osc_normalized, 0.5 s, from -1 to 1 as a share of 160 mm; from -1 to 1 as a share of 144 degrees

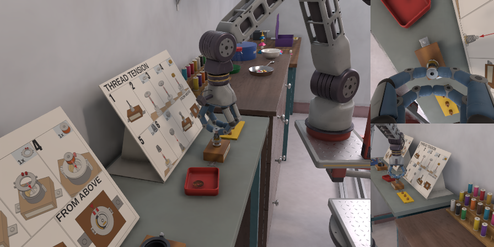R 735 311 72, -1 0 -100, 82 -58 0, 17, tips 19 -16 131, 18 17 131, -18 7 127, -18 -7 127. Base. Camera 729 1150 484, 12 -90 -41, -99 -10 -7

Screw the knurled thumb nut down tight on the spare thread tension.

[-0.041, 0.098, -0.003, -0.003, -0.001, -0.421, 0.97, 0.003, -0.006, 0.000, 0.000, 0.013, 0.007, 0.000, 0.014, 0.005, 0.000, -0.015, 0.007, 0.000, 0.000, 0.000]
